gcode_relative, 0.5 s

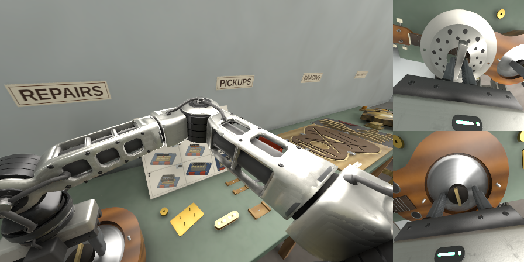R 347 83 95, 0 0 -100, -14 -99 0, 62. L 377 316 171, 0 0 -100, -12 -99 0, 17. Base. Camera 117 -49 441, 75 -48 -45, -54 -84 0

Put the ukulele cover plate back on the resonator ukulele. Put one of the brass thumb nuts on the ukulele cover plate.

T1 G91 G1 X4.2 Y-17.1 Z38.0 A0.0 B0.0 C1.5 S56.7
T2 G91 G1 X-0.3 Y-5.0 Z0.2 A0.0 B0.0 C0.0 S0.4
